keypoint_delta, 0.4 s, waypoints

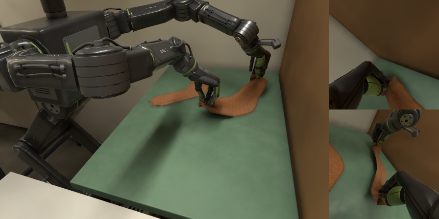R 119 399 660, 5 100 0, 99 -5 11, 0, tips 15 39 125, 21 51 126, 4 49 126, -12 47 122, -28 49 109. L 360 399 827, 4 100 2, -77 4 -63, 0, tips 15 -39 125, 21 -52 126, 3 -49 127, -13 -47 122, -28 -49 109. Base. Camera 1271, -4 55 84, 100 7 0

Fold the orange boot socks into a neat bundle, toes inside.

R499487503500500499500500499t506541477i497475487m501488493r500501500l500500500 L499488502497499498504499504t506457475i497525488m503513492r500500500l500500500
